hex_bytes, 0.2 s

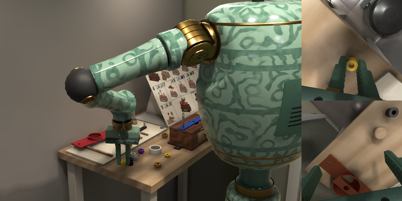R 390 586 1800, 0 100 1, -92 0 -40, 106. L -95 667 1320, 0 100 0, -99 0 11, 18. Base. Camera 697, 0 32 95, 100 0 0

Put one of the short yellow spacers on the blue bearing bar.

80080080080080080008F7996F865A800800800FF1800800800
